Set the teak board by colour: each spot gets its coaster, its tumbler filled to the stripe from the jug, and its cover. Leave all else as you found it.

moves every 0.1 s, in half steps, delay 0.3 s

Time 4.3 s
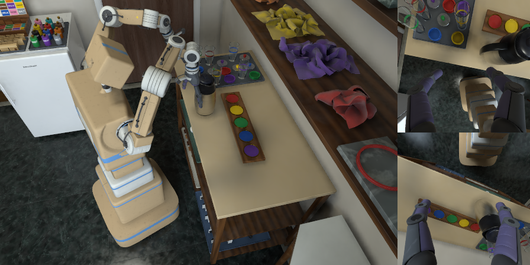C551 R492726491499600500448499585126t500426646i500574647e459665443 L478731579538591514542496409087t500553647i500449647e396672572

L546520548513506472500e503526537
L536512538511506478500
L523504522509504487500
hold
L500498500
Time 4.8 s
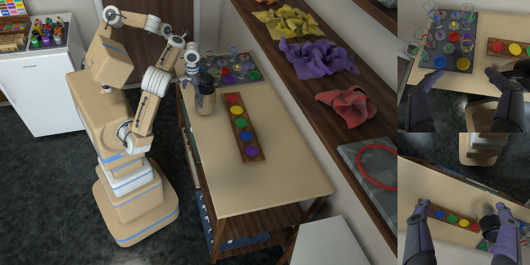C551 R492725491499600500448500585126t500426646i500574647e459665443 L492738593561576522536499407082t500550646i500451647e395678584

hold
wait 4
L498496496
L497494495
hold
hold
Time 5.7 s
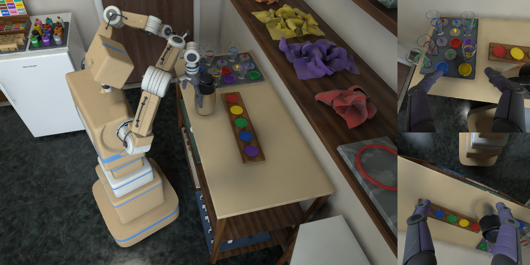C551 R492726491499600500448500585126t500426646i500574647e460664443 L494739595564573524534500406082t500550646i500451647e395680586

L500500500498498499500
L509512502500492497500
L519526503501484496500
L526546504504474495500
L532558506504468495500
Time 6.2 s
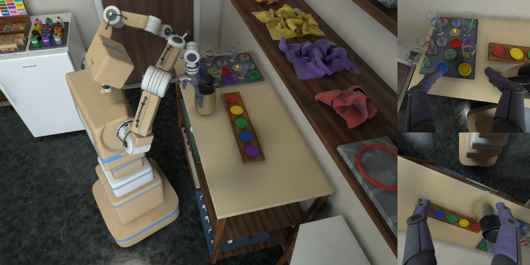C551 R492726491499600500448500585126t500426646i500574647e459664443 L494738595564573524535500406082t500550646i500451647e395680586

L534566506504464493500e577552469
L536566507504464493500e580568471
R497498497 L538566508505466494500e581578464
L538558508505468494500e574574450
L534544506505472494500e563570448
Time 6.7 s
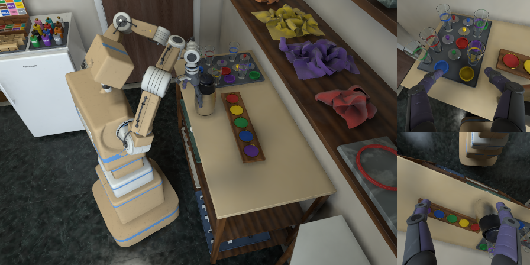C551 R493726491499600500448500585126t500426646i500574647e459664443 L502751597559570539555500417082t500550646i500451647e408687581

L530526505504480495500e548560454
L516510503503490497500e526540475
L502502501501496498500
hold
hold
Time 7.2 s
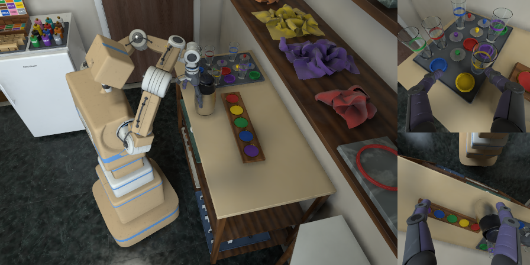C551 R493726490499600500448499585126t500426646i500574647e459664443 L511764600550566556575500434082t500550646i500451647e425704570

hold
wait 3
L496496502
hold
hold
hold
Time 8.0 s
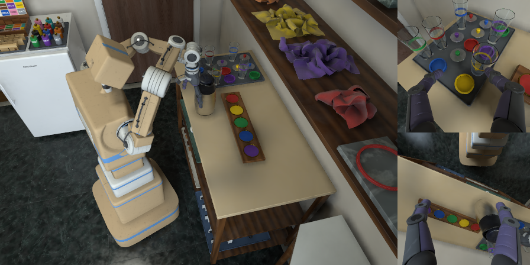C551 R493726491499600500448500585126t500426646i500574647e459664443 L512765600549566557576499435082t500550646i500451647e426706569

L496520499
L496542499
L496558502
L497562500502500501500
L497566500
L498566499
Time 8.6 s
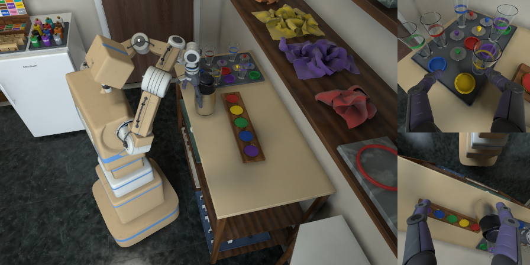C551 R493726490499600500448500585126t500426646i500574647e459664443 L511769601549566557576500435082t500550646i500451647e426708570

L496566499e508554507
L496564499
L494558500
L497546500
L497526500
